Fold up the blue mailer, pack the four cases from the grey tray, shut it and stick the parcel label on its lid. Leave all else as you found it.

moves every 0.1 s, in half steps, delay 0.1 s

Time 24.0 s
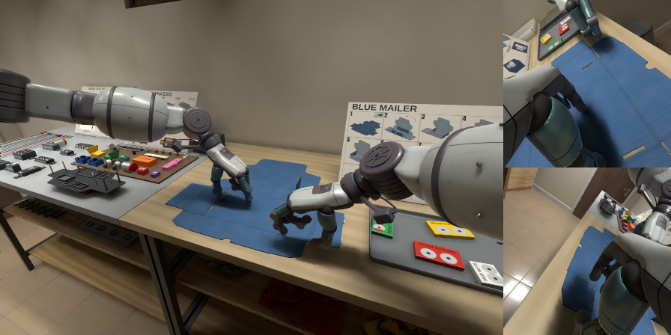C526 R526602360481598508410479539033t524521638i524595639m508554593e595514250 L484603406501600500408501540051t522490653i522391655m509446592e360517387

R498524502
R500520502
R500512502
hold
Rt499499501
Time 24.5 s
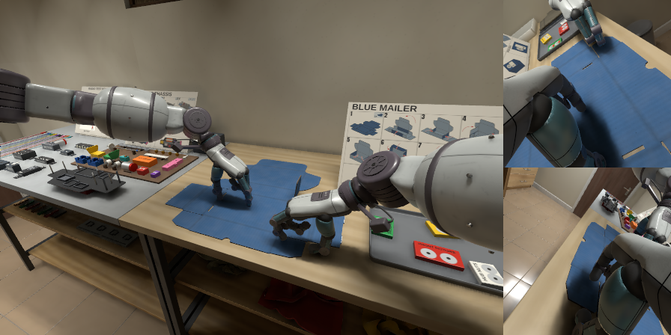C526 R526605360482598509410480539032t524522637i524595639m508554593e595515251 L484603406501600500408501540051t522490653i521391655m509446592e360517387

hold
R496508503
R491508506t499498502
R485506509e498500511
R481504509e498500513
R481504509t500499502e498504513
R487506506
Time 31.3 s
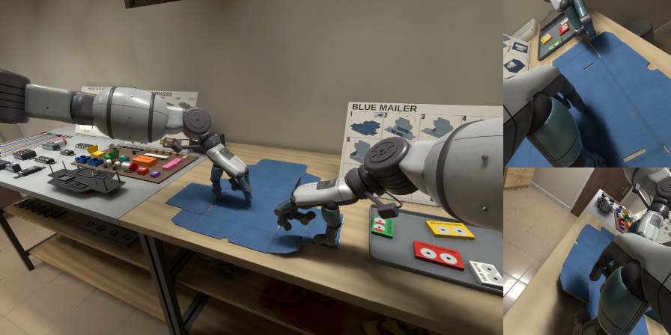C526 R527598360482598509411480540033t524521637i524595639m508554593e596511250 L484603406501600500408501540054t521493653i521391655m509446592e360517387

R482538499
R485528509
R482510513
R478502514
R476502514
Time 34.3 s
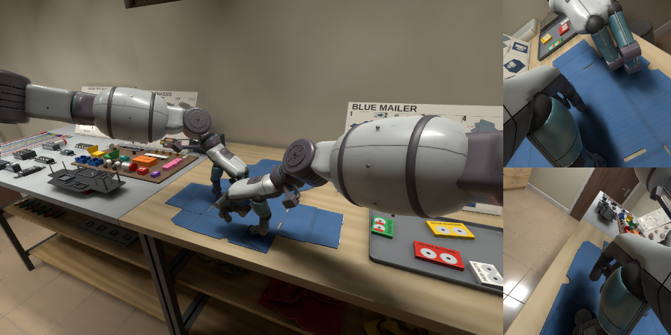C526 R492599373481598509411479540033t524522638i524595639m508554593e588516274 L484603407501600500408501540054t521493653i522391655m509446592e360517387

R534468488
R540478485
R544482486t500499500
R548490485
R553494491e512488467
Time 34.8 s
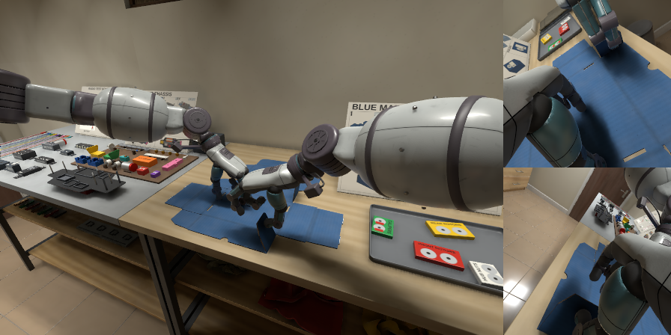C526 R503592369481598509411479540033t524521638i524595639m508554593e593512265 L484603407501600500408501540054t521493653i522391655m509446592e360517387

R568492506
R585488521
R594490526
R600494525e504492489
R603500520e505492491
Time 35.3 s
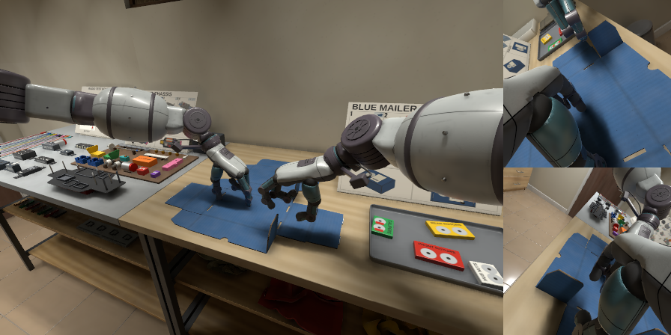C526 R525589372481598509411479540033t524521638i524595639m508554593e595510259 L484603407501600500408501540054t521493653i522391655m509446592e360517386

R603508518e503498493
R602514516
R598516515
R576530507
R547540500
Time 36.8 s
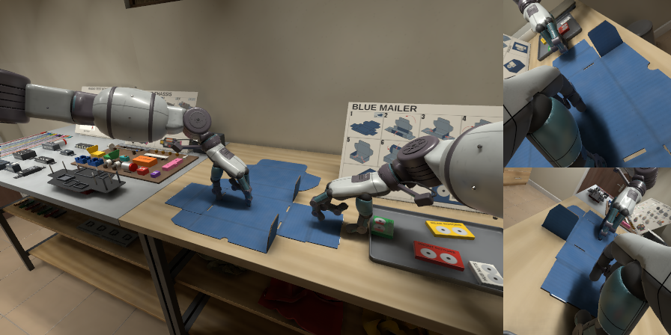C526 R552604375481598509411479540033t524521638i524595639m508554593e592517260 L484603407501600500408501540054t521493653i522391655m509446592e360517386

R498514502
hold
Rt500500501
hold
R499508504
R491506508
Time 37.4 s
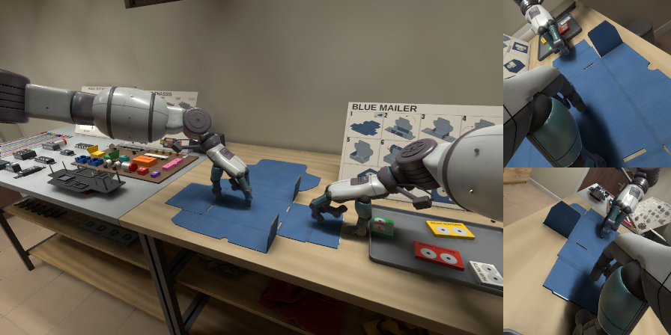C526 R552604375482598509411480540033t523521637i524595639m508554593e592517260 L484603406501600500408501540054t521493653i522391655m509446592e360517386

R484506511
R480506512
R482506511
R489504508
R493506505t500500501
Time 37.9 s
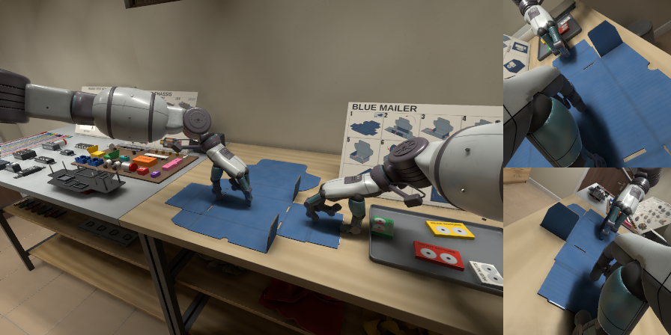C526 R549604376482598509411480540034t523520638i524595639m508554593e592517261 L484603406501600500408501540054t521493653i522391655m509446592e360517386

Rt500501501
hold
R495506505t500502500
R497500505
R497490505t500503499
R495480505
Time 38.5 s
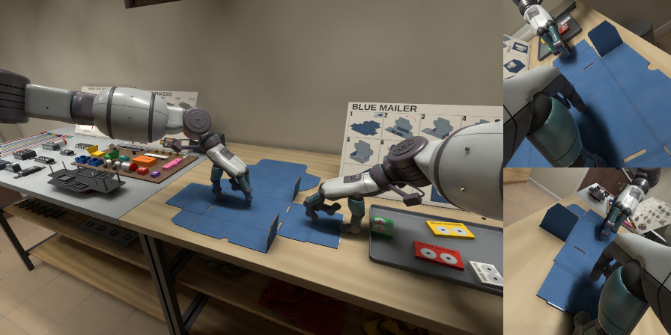C526 R549604376482598509411480540035t523519639i524595639m508554593e592517261 L484603406501600500408501540055t521494653i522391655m509446592e360517386

R493476505t501504499e506482501
R491474506e505482503
R489474508t500505498
R487470508
R483470509t500505498
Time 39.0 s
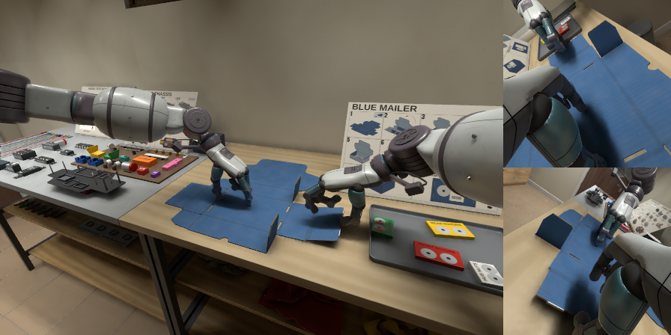C526 R548596377482598509411479540035t524520639i524595639m508554593e593513261 L484603407501600500408501540055t522494653i522391655m509446592e360517386

R482466511t500505498
R480466512
R478466512
R478470512
R488484510
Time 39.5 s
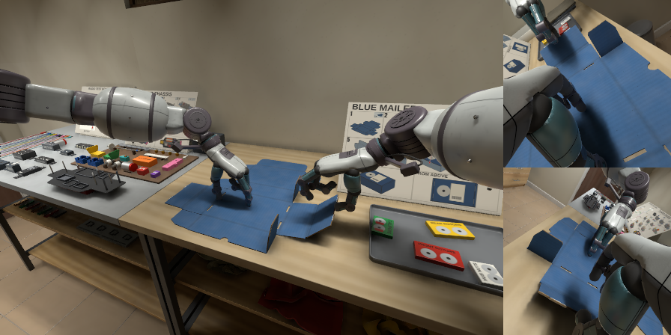C526 R544587379482598509411479540032t523522637i524595639m508554593e594510261 L484603407501600500408501540054t521493653i522391655m509446592e360517386

R495496507
Rt500502500
hold
R495500505t500501500
R484486511e501488508
R473472517e500482514
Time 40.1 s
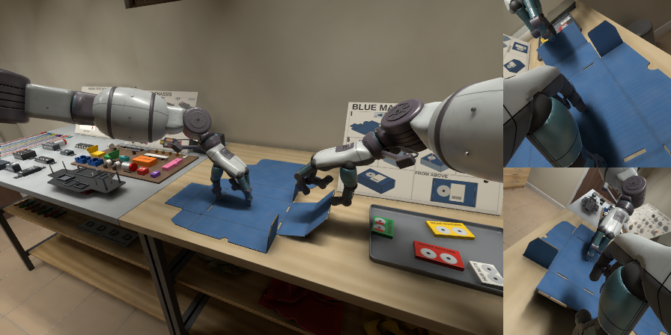C526 R542585379481598509411479540033t523522637i524595639m508554593e594510261 L484603407501600500408501540054t521493653i522391655m509446592e360517386

R461464521t500502500e500482520
R454462525
R448466528
R446470530
R442480531
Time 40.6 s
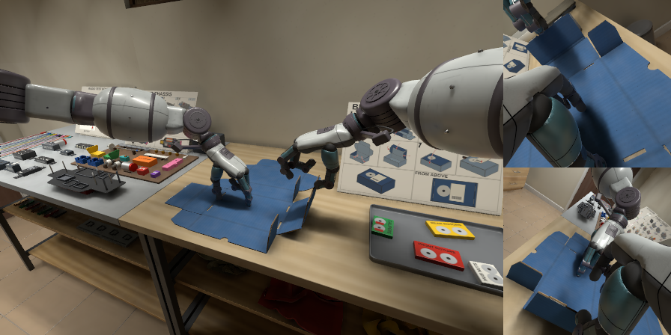C526 R531574384481598509411479540033t523522637i524595639m508554593e594506267 L484603407501600500408501540054t521493653i522391655m509446592e360517386

R439488531e489494539
R442494529t500501500e489494539
R450498527e488498535
R473502517
R491502508
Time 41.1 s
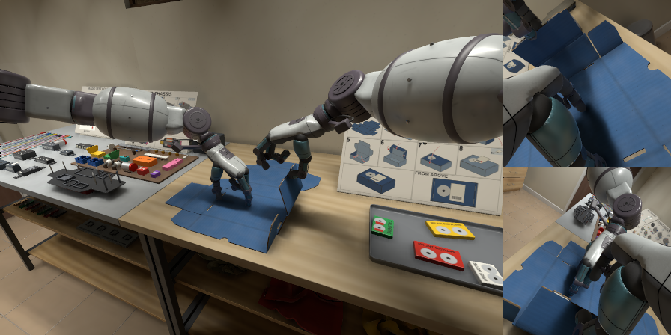C526 R516571391481598509411479540032t523522637i524595639m508554593e591504276 L484603407501600500408501540054t521493653i522391655m509446592e360517387

hold
Rt500500501
hold
hold
R501504506
R501506506
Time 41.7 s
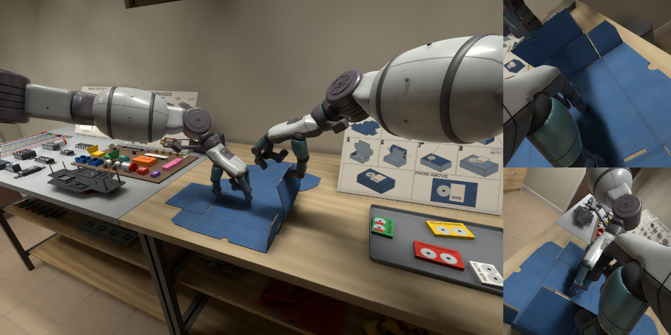C526 R516571391481598509411479540033t523521638i524595639m508554593e591504277 L484603407501600500408501540054t521493653i522391655m509446592e360517387

Rt501500499
hold
Rt500500499
hold
Rt500499501i500501502
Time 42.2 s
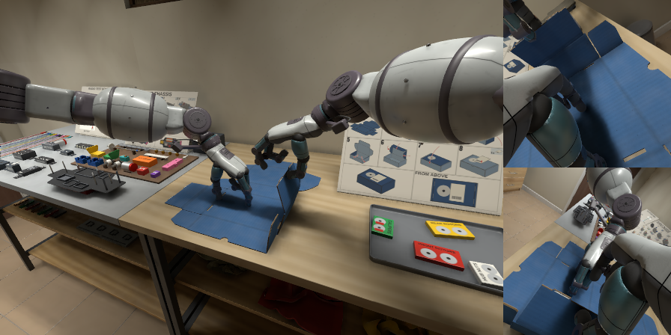C526 R516572391481598509411479540033t524521637i524595639m508554593e590505277 L484603407501600500408501540054t521493653i522391655m509446592e360517387

Rt502493508i498509509
Rt500483514i497521514
Rt495476513i498528510
Rt496475506i500522503
Rt496484501
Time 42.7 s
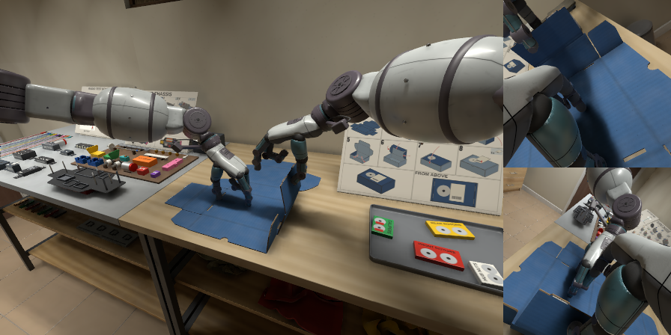C526 R516572391481598509411479540063t523503651i521618653m508554593e590505277 L484603407501600500408501540054t521493653i522391655m509446592e360517387

Rt501493500
Rt502496499i500501500
hold
hold
hold
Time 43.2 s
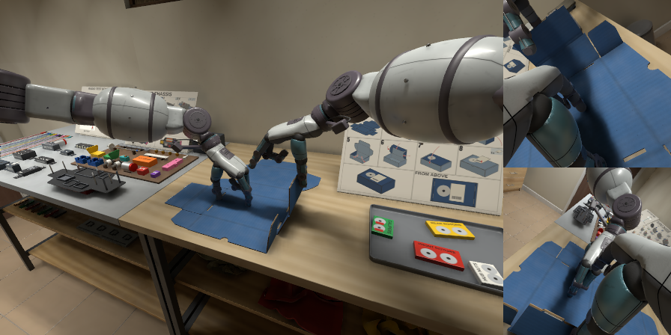C526 R516572391481598509411479540087t522485651i521630653m508554593e590505277 L484603407501600500408501540054t521493653i522391655m509446592e360517387

hold
Rt500501500
Rt500502500
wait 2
Rt499501500
Rt499502500
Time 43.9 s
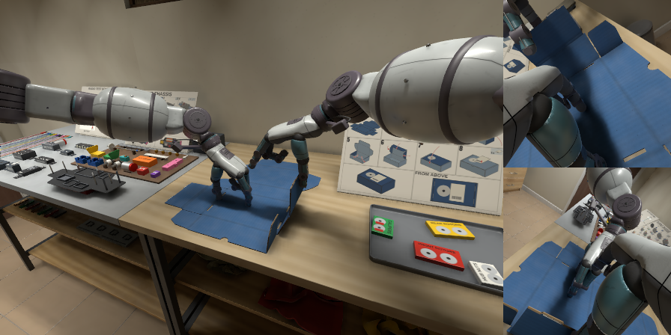C526 R516572391481598509411479540086t522485651i521630653m508554593e590505277 L484603407501600500408501540054t521493653i522391655m509446592e360517387

hold
R503498504498500498500t500508502i500496501
R508488501497502492500t501508503i500497501
R512480498494502489500t500510503i500496501
R511478496494502489500t500508502i500498501
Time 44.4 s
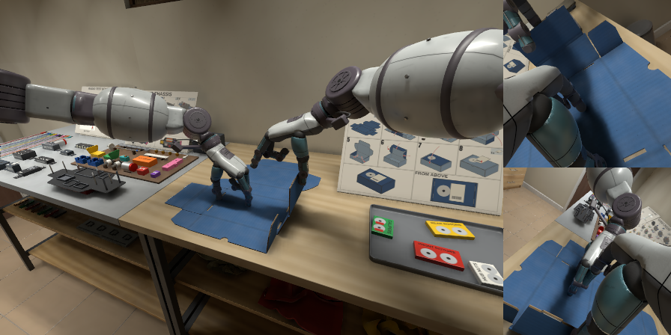C526 R518569390485599507410484541076t522494653i521626654m508554593e591501277 L484603407501600500408501540054t522493653i522391655m509446592e360517387

R512480498494502489500t499509502i500496501 L494516503i500498500
R512480498494502487500i500496501 L492494512500502498500t500503501i500497500e492494501
R512480498494502487500t500497500i500495500 L487476531497502494500t500503500i500498499m500500501e488488500
R508478497494502489500t500496499i500497500 L482462558496502489500
R498482498494504491500t500501500i500494502m500500498 L473464576493500485500t500497500i500502500
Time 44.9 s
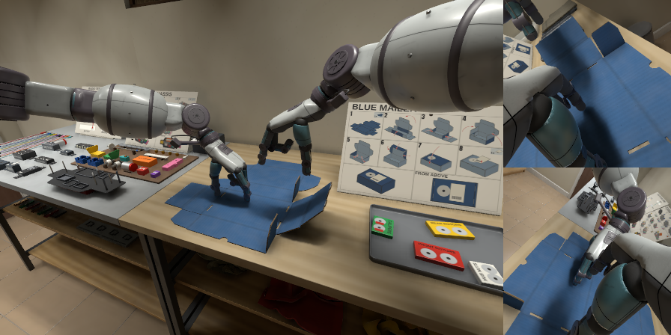C526 R521564389495600503410494543068t521498655i522620655m508554593e592495278 L483599411503600499409503541058t521495653i522389654m509446592e358516387

R483492505495506493500t500495499i500499500m501500500 L468476583491500485500i500504500
R465506518497508494500t500498498i500498499m500500501e488486533 L469478589491500485500t500490501i500511501m500500498
R445524534498512498500t500500499i500500499e480496546 L473482588493500485500t500498500i500503500m500500501
R436552540500516500500t500506499i500498498e474514549 L475490574494500489500t500497500i500503499m500500501
R443580533502518502500t500504500i500499499e477530541 L476502549497500492500t500499499
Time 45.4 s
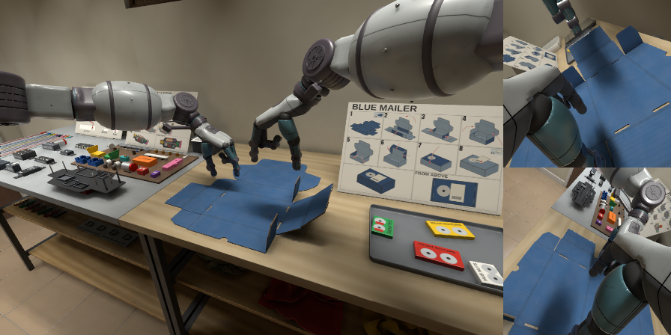C526 R512564394500600500414500551068t521497654i522617655m508554593e589491284 L475591433517598492410518540048t522489654i522396655m509446592e358518386

R457596522503516504500t500504500i500497500e479540530 L481508528t500498498i500504494
R473606511503510504500i500499500e482550522 L482516515t500496495
R487604506t500509501i500490501m500500498e482552513 L484514513t501495492i501504492
R496600503502502500500t500499500i500500499m500500499e483552507 L484518511t500497493
R498582498t500501500i500500499m500500501e487544504 L483522509t500498495i501504492
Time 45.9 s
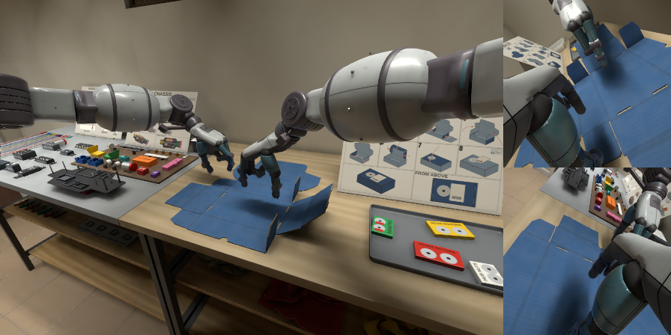C526 R504589399498600501419498559056t521505654i522609655m508554592e583501293 L470594440519598492411521540039t522483647i522402646m509446593e359520385

R500556498t500508500i500492500m500500499e492528501 L481522509t501496492i501503494
R502534498t500498499i500500501m500500501 L483518507t500493497i500504500m500500499
R500522500t500497499i500501500 Lt500500498i500500499m499500500
R500524498t500496499i500505499m500500501 Lt500499500i500501499m499500500
R500526498 Lt501495498i501506497m500500498
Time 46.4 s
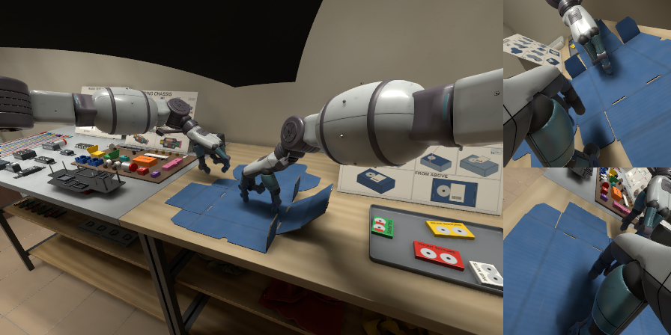C526 R504601399499600501419498559058t521504653i522610655m508554593e581509294 L467597442519598492411521540033t523479641i523406640m508446593e359522385

R500520500 Lt501500499i500499500m501500500
L500506500t501501498i500497500
Rt500502501 Lt500503498
Rt500502501i500501501
Ri500502501
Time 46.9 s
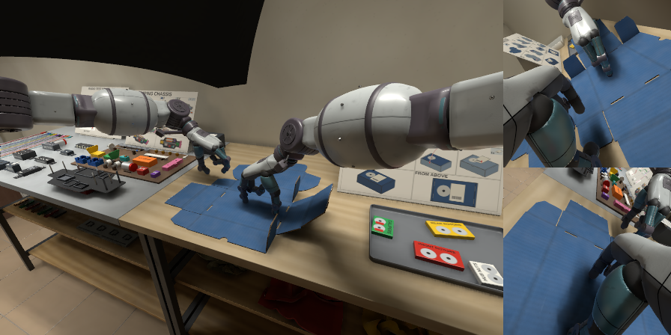C526 R504601399499600501419499559059t521503653i521610654m508554593e580509294 L467597441519598492411521540033t523478638i524405639m509446592e359522385

Rt500503501
hold
R502526498t500502500 L503518504500498500500
R502530498t500506500i500496500m500500498 L505536505500496500500
R502532498t500513500i501489500m500499496 L507544503
Rt501519500i502483500 L507532505e510510500
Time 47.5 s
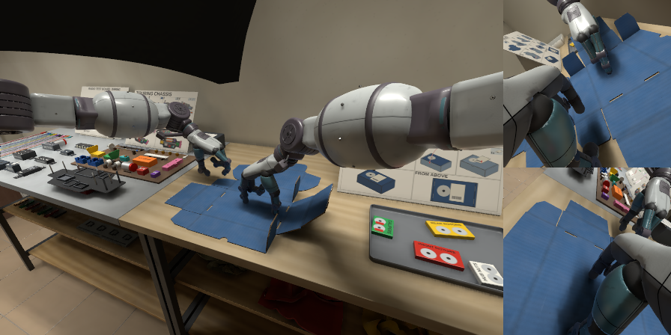C526 R504601399499600501419498559059t521503653i521610655m508554593e580509294 L467601441519598492410521539033t523479637i524405639m509446592e360524384

Rt501516500i502487500m500500496 L505524505e506504501
Rt501512500i501491500m500500496 L505518503
Rt501508500i501495500m500500496 L503512504
Rt501505501i501498501m500500496
Rt501503501i501499501m500500496 Lt500501501
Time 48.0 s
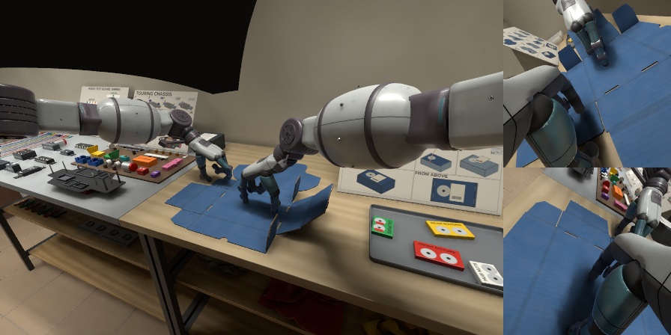C526 R503601399499600501419499559054t521506653i521608654m508554586e580509294 L467606441519598492410520539032t523478637i524405639m509446592e362526384

Rt501501501i501500501m500501498
Rt501500500i501501500m500501501 L505506503t500501502
Rt501499500m500500503 L510506500
Rm500500504 L516506497t500501502
Rt501499500i500502500m500500504 L522506496
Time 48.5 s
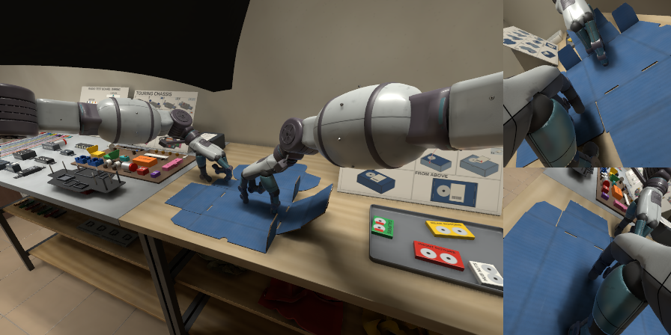C526 R503601399499600501419499559054t521507653i521608655m508554585e580509294 L468606441518598493410520539033t523479637i524405639m509446592e363526384

Rm500500504 L522506496
Rt501499500 L516506497
Rm500500502 Lt501500501
hold
Rt501498501m500500501
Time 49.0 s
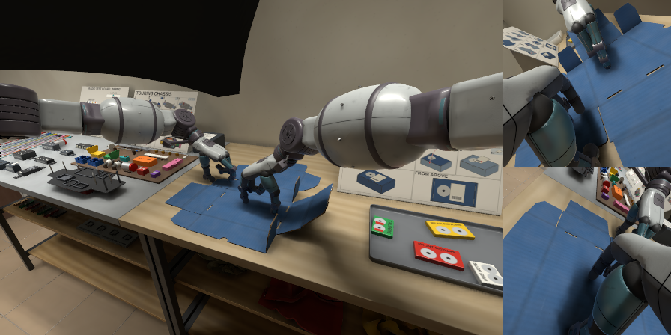C526 R503601399499600501419498559054t521507653i521608655m508554590e580509294 L471606440518598493410520539034t523480638i524405639m509446592e364526384

Rm500500501
L506500501
R504530497 L508492501
Ri500503500 L508484501t502498500
L508478501
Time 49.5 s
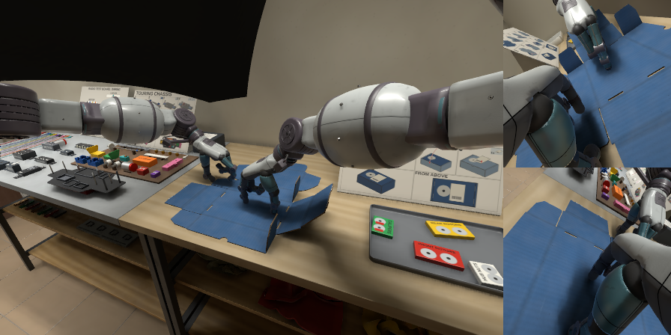C526 R503601399499600501419499559054t521507654i521608655m508554591e580509294 L472604440519598492410520539036t524481639i524405639m509446592e363525384

L510476498t501496499
L513474496t501496498e497482507
L512482498
L510494498t501496498
Lt500496498
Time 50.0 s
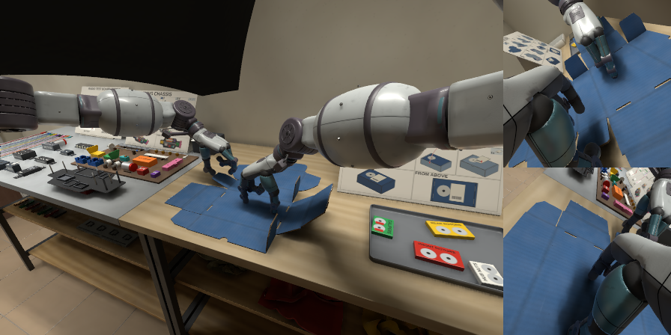C526 R503601399499600501419499559054t521507654i521608655m508554591e580509294 L473598440519598493410520539034t524480638i524405639m509446592e362522385

Lt500496498
L510504498
L517492495
L527476489t500497499
L538470485
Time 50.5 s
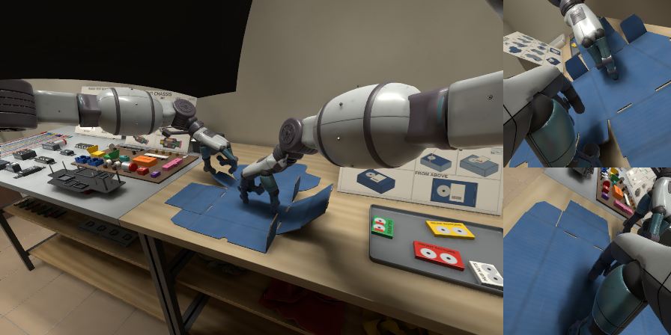C526 R503601399499600501419499559054t521507654i521607655m508554591e580509294 L474595439519598493410520539033t524479637i524405639m509446592e362521386

L545476482t500497499
L553486478
L555496478t499498500e525498506
L557512480e531504505
L554526482t500501503e535514502
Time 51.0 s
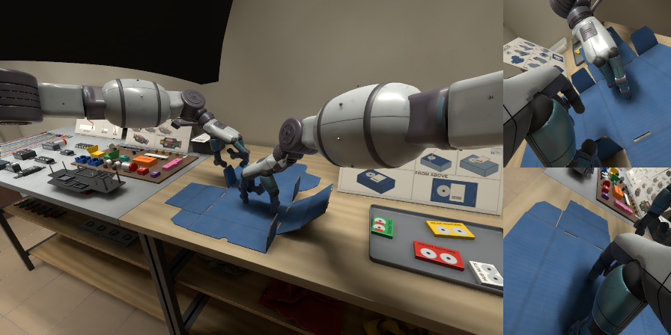C526 R503601399500600501419499559053t521507654i521608655m508554591e580509294 L486589433518598493410520539028t524473634i524405639m509446592e367518387

L550540483t500504503e536522498
L546546486t499509505e536524496
L543544488t499507503e534524496
L535536490t498505502e528520495
L525538491e523518494
